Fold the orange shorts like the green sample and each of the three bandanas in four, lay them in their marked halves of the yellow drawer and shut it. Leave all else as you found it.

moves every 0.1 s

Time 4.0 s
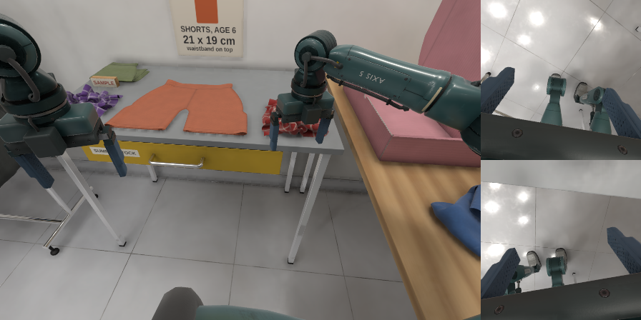C542 R536590363500600500597501523110e594545316 L435577321499600499598501522110e382531268 E487542

hold
E508490
E526465
E548435
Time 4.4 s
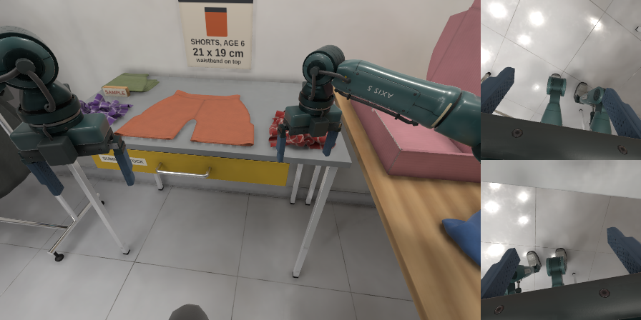C538 R543592360500600500598501517110e598546310 L440578324499600499599501517110e385532274 E490538

E563414
E563416
E545439
hold
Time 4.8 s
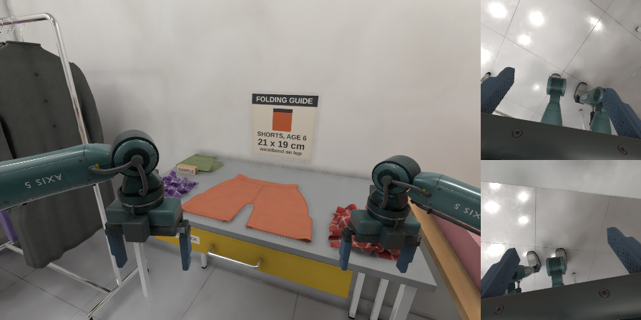C519 R572599345499600500600501494110e615553283 L464585335499600499600501493110e398539299 E504520

hold
hold
hold
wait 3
E489504
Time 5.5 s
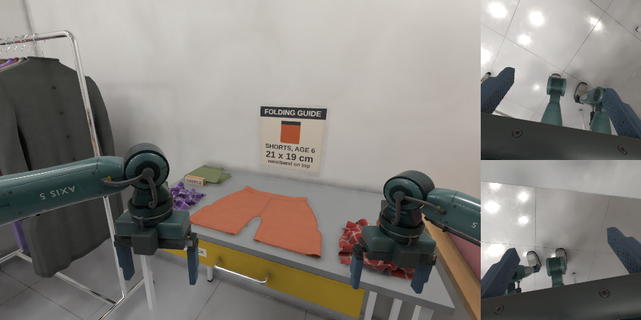C518 R575599343499600500600501492110e616554281 L466586335499600499600501491110e400540301 E505518

E465511
E432522
E398532
E371541
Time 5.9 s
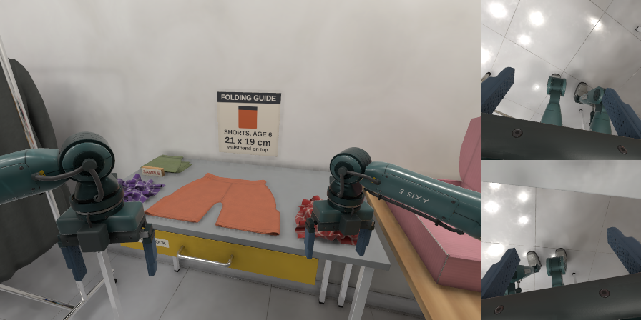C522 R547598357500600500599501515110e601552306 L442584324499600499599501514110e386538276 E492522

E354546
E348548
E354546
E372540
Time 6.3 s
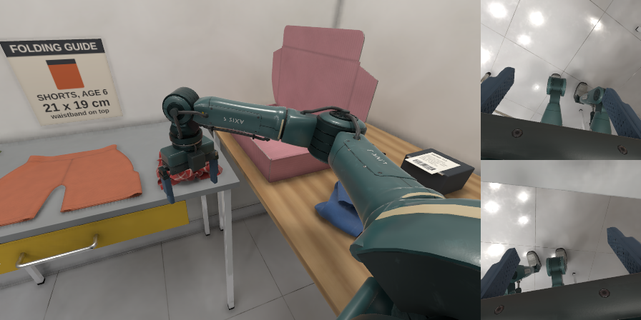C533 R462594360500600500572501570110e536548350 L397580272500600499572501569110e380534200 E456534

E400531
E436520
hold
hold
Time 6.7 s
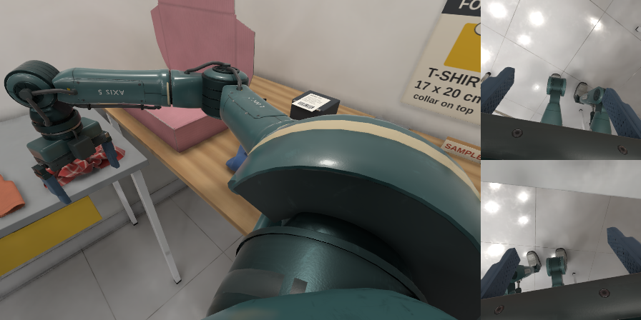C540 R420591339500600499543501590110e493546355 L389577235500600499544501590110e397531161 E436540

hold
hold
hold
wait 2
E488500
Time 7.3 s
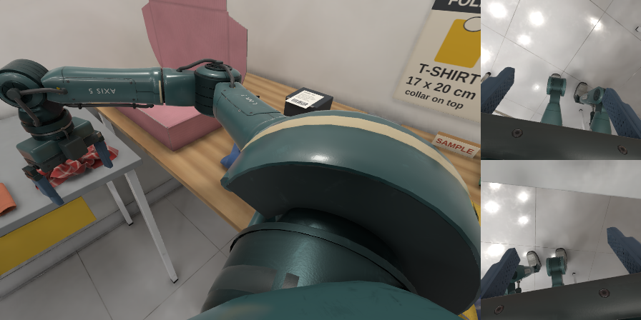C540 R418591338500600499542501591110e491546355 L389577233500600499543501590110e399531159 E435540

E466500
E444500
E439500
E456500
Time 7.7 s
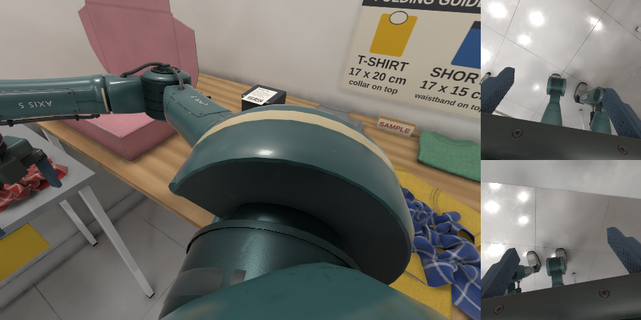C540 R398591319500600499522501597110e465546350 L390577210500600499523501597110e415531139 E423540

hold
hold
hold
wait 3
E501500
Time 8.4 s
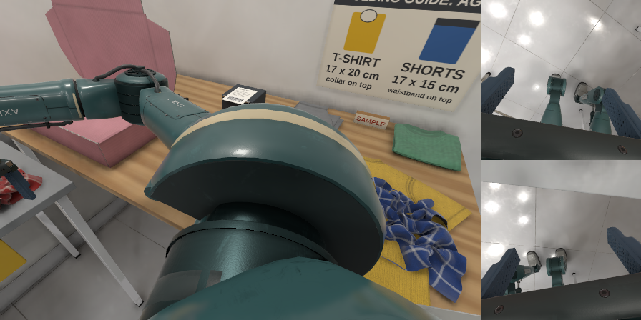C540 R393591313500600499517501598110e459546348 L392577204501600499518501598110e420531135 E420540

E511500
E531499
E557499
E585499
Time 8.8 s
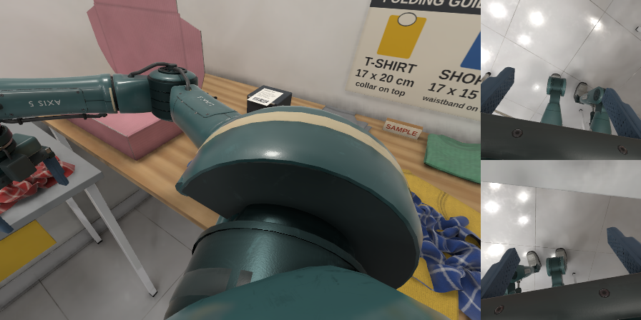C540 R406591328500600499531501595110e477546353 L389577220500600499532501595110e407531148 E428540

E611498
E634498
E653497
E666497
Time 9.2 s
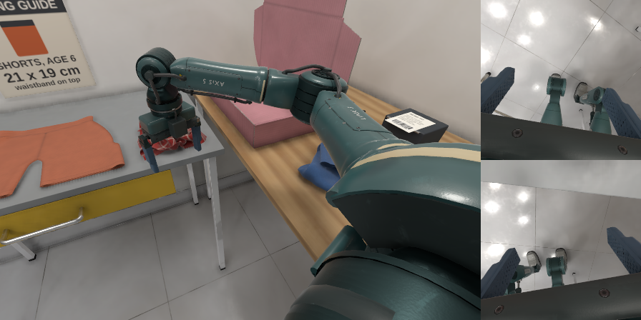C539 R475591364500600500578501563110e548546347 L402578283500600499578501562110e378532212 E461539

E674497
E676497
E673497
E663497
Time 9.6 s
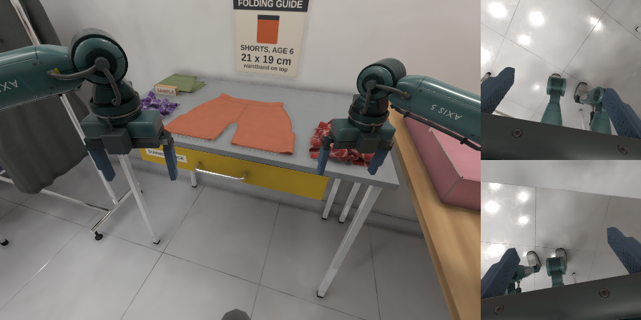C539 R563592352499600500600501502110e610546294 L455578333499600499600501501110e393532292 E499539

E648498
E628498
E604499
E576499
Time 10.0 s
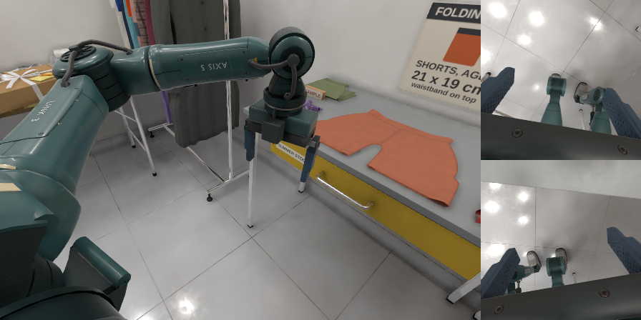C538 R623592292499600500582501442110e627546218 L525578340499600500581501442110e450532344 E535538

E546499
hold
hold
hold
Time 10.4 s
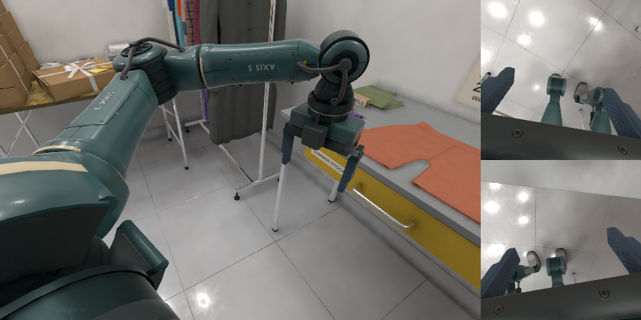C538 R629592278500600500575501433110e625546203 L538578337499600500574501433110e464532349 E542538

hold
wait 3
E487509
E460528
E425551
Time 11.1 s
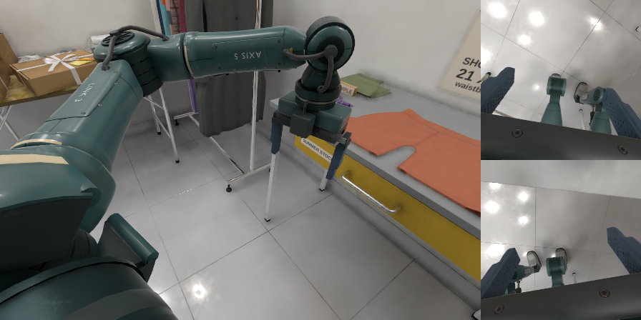C541 R625591289499600500580501440110e626545214 L528577340499600500580501439110e454531346 E537541

E395570
E379580
E382578
E403564
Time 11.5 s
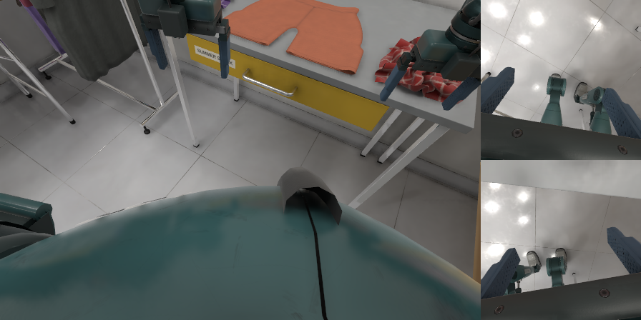C560 R583585344499600500599501484110e619539279 L474571344499600499599501484110e405525314 E509560

E438542
hold
hold
hold
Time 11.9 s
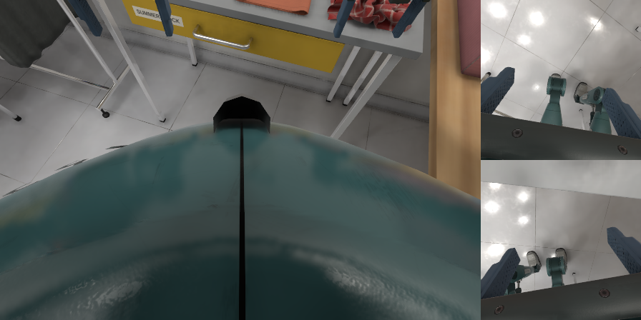C566 R565583357499600500600501500110e611538298 L457569340499600499600501499110e394524300 E500566

hold
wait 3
R500497500e500497500 L500497500e500497500
R500491500e500491500 L500491500e500491500
R500484500e500484500 L500484500e500484500
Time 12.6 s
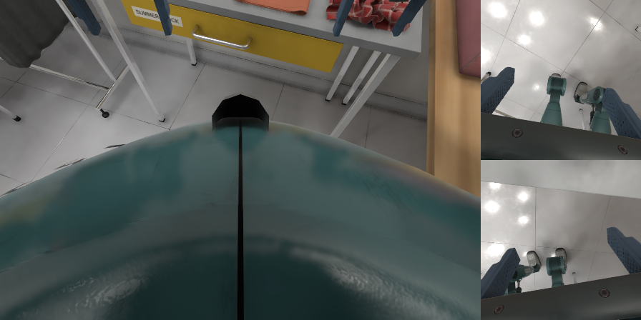C566 R565583357500600500600500500110e611538299 L457569340499600499600501499110e394523300 E500566

R500478500e500479500 L500478500e500479500
R500473500e500476500 L500473500e500476500
R500473500e500475500 L500473500e501476500
R500479500e500480500 L500479500e500480500
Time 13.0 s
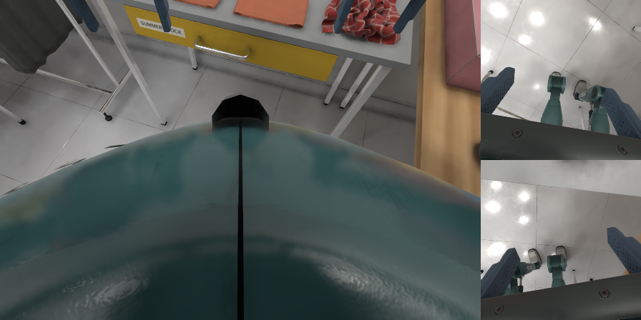C566 R565581357499600500600501500110e611537299 L457567340499600499600501499110e394523300 E500566

R500481500e500481500 L500481500e500480500
R500479500e500480500 L500479500e500479500
R500480500e500480500 L500480500e500480500
R500481500e500481500 L500481500e500481500
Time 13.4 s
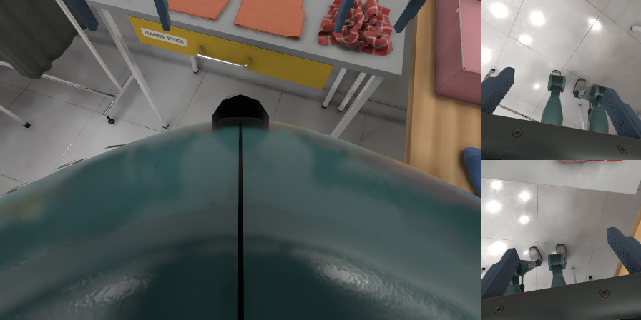C566 R565581357499600500600501500110e611536299 L457567340499600499600501499110e394522300 E500566

R500482500e500481500 L500482500e500481500
R500480500e500480500 L500481500e500481500
R500481500e500480500 L500480500e500480500
R500481500e500480500 L500480500e500480500
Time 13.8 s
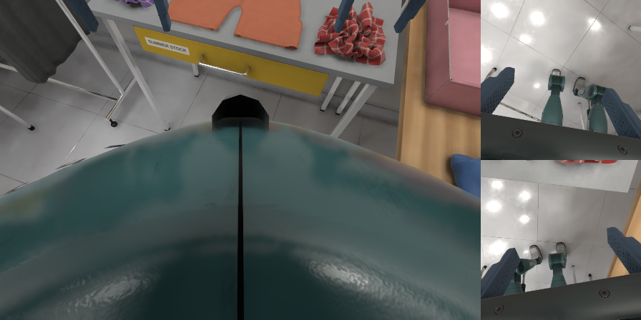C566 R565581357499600500600501500110e611537299 L457568340499600499600501499110e394523300 E500566

R500482500e500481500 L500482500e500481500
R500486500e500483500 L500486500e500483500
R500493500e500489499 L500493500e500489500
hold
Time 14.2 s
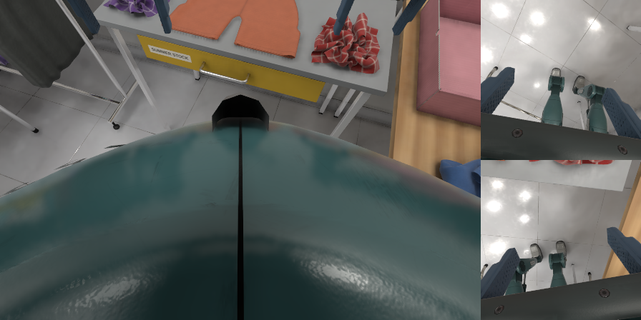C566 R565583357500600500600500500110e611537299 L457569340499600499600501499110e394523300 E500566

hold
hold
hold
E500499
E500487
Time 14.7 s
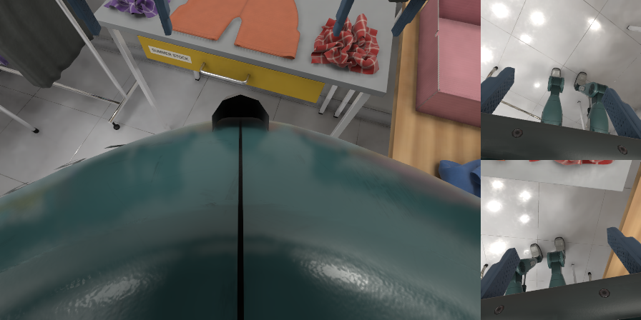C566 R565583357499600500600501500110e611537299 L457569340499600499600501499110e394523300 E500566

E500462
L500500500 E500435
E500421
E500430
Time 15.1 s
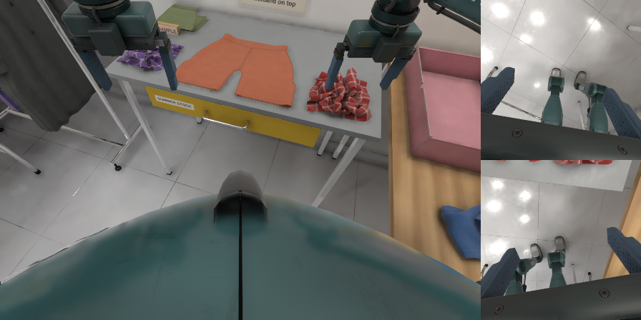C554 R565587354499600500600501500110e611541295 L457573337499600499600501499110e394527296 E500554

hold
hold
hold
hold
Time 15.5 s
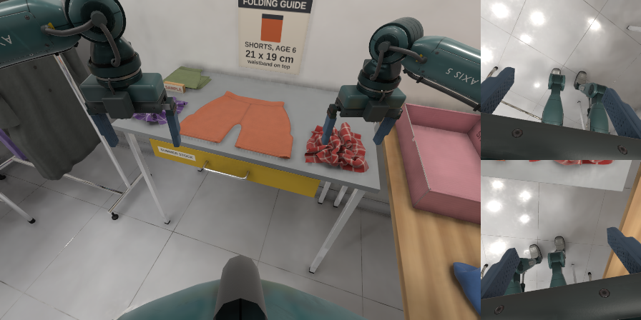C545 R565589352499600500600501500110e611544293 L457575335499600499600501500110e394529294 E500545

hold
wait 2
B501501499
B503503497
B508508494
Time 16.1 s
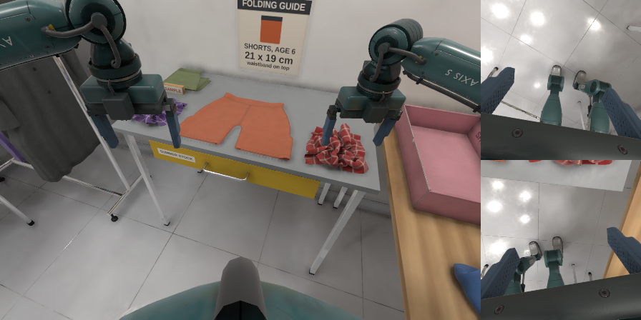C545 R565589352499600500600501500110e611544294 L457575335499600499600501500110e394529295 E500545

B513513490
B518518487
B523522483
B527526480
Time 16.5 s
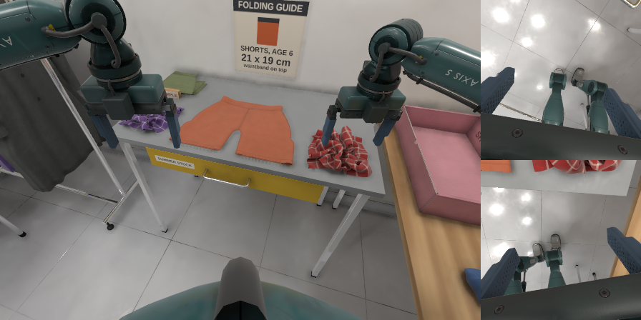C545 R565589352499600500600501500110e612544293 L457575335499600499600501500110e395529292 E500545

B530529477
B533532475
B536534473
B538535472
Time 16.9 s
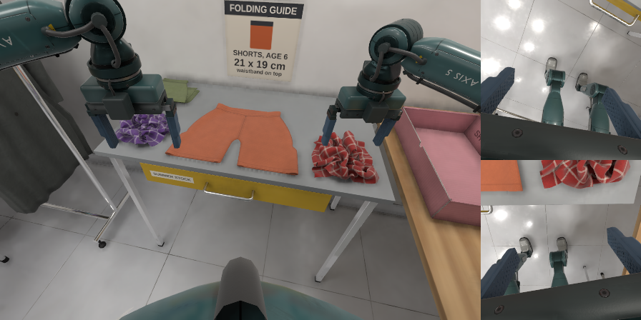C545 R565589352499600500600501500110e612544293 L457575335499600499600501500110e395529291 E500545

B538536472
B538537471
B539537471
B539536471
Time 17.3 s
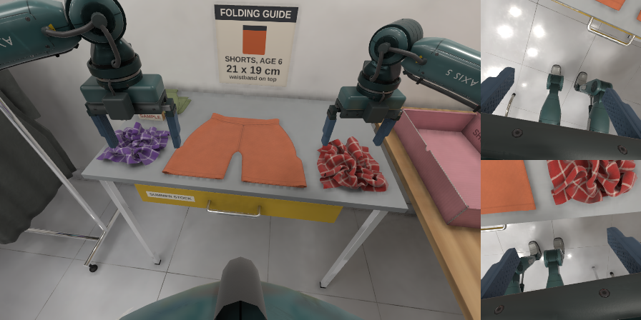C545 R565589352499600500600501500110e612544293 L457575335499600499600501500110e395529291 E500545

B537535473
B534533474
B531530476
B528526479
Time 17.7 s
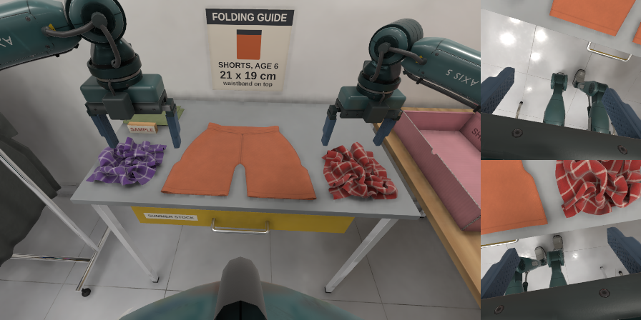C545 R565589352500600500600500500110e611544293 L457575335499600499600501499110e394529294 E500545

B524523482
B520520485
B515516488
B510510492
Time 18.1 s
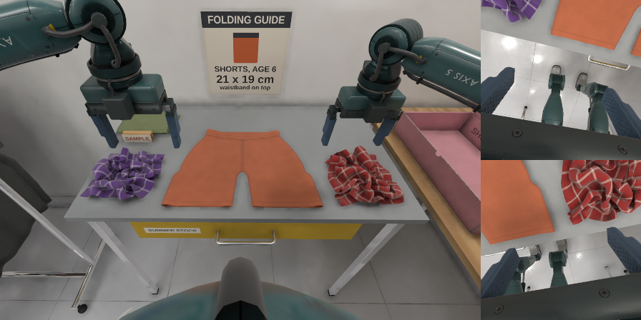C545 R565589352500600500600500500110e611544293 L457576335499600499600501499110e395529293 E500545

B506505496
hold
hold
hold
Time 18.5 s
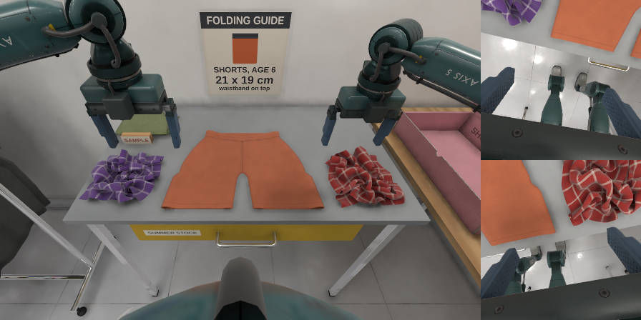C545 R565589352499600500600501500110e611544293 L457575335499600499600501500110e394529294 E500545

hold
hold
hold
B504504493
B512510481
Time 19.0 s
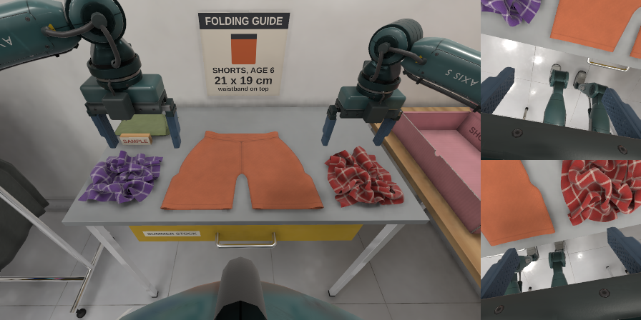C545 R565589352499600500600501500110e611544294 L457575335499600500600501500110e394529294 E500545

B521517467
B529523456
B535527447
B539530440
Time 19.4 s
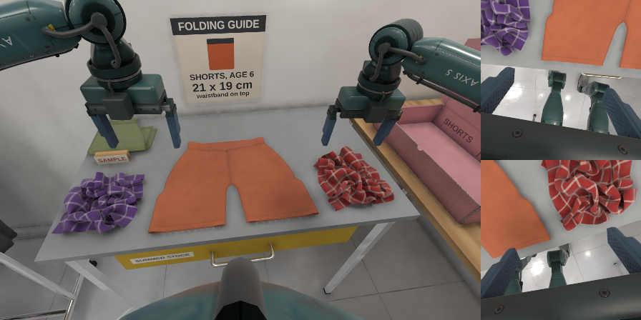C545 R565589352499600500600501500110e611544294 L457575335499600499600501500110e394529290 E500545

B541532436
B541532436
B539530439
B535527445
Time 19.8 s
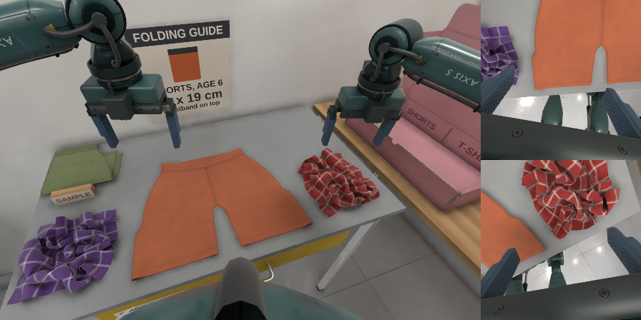C545 R565589352499600500600501500110e611544294 L457575335499600499600501499110e394529290 E500545

B529523454
B522517466
B513511478
hold
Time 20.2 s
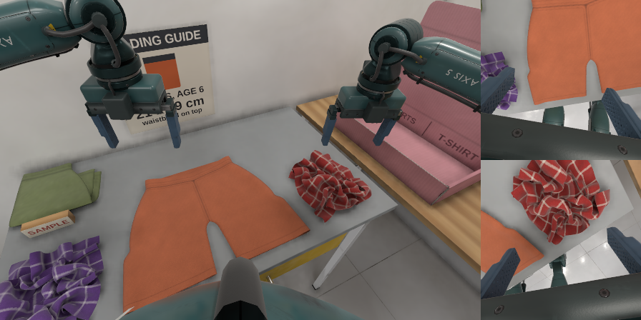C545 R565589352499600500600501500110e611543293 L457576335499600499600501500110e394529293 E500545

hold
hold
hold
hold
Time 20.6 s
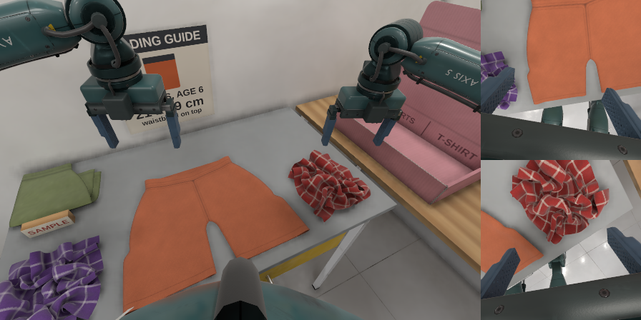C545 R565589352499600500600501500110e611544293 L457575335499600499600501499110e394529294 E500545

hold
hold
E510501
E534504
E562508
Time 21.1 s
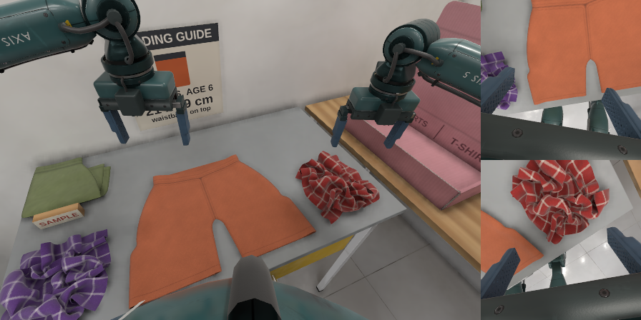C545 R573589347499600500600501493110e615543286 L464575338499600499600501492110e399529302 E504546

E580511
E576510
E552507
hold
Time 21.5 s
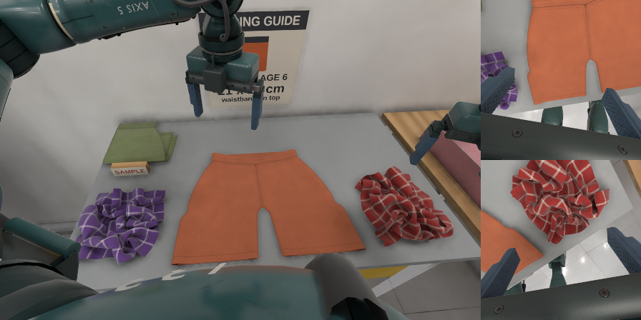C548 R604588322499600500594501465110e626543251 L497575344499600500593501464110e424529329 E521548

hold
hold
hold
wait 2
R498503499500499500460 L504503502501499500460
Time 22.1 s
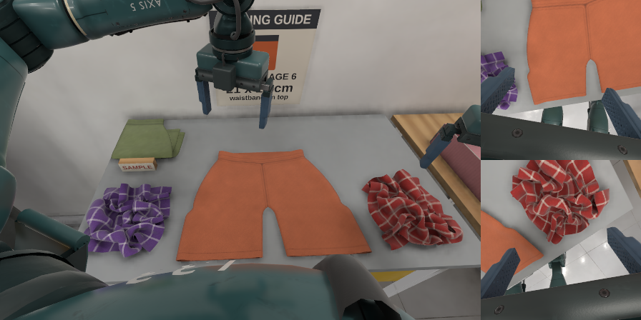C548 R605588320499600500593501463110e626543249 L499575344499600500593501462110e426528331 E522548

R495505498500498500460 L508508505501498500460
R491509496500497500460 L513513508502497500460
R488512495500496500460 L517516511502496499460
R487514494500495500460 L520519512503495499460
